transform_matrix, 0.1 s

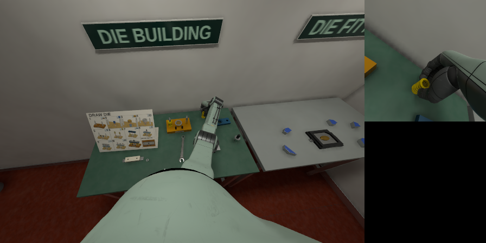R 792 -270 56, 0 0 -100, 100 4 0, 23, tips 19 34 149, 32 76 151, 8 76 150, -14 48 76. Base. Head -6 52. Camera 105 -8 846, 61 -6 -79, -10 -99 0
matrix: -0.039 0.999 0.000 0.792 0.999 0.039 0.000 -0.270 0.000 0.000 -1.000 0.056; gripper: 0.023; thumb: 0.019 0.034 0.149; index: 0.032 0.076 0.151; middle: 0.008 0.076 0.150; ring: -0.014 0.048 0.076
base: 0.000 0.000 0.000
head: -0.101 0.909

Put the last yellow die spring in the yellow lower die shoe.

gripper: 0.008; thumb: 0.021 0.050 0.145; index: 0.030 0.067 0.148; middle: 0.008 0.071 0.148; ring: -0.014 0.049 0.074
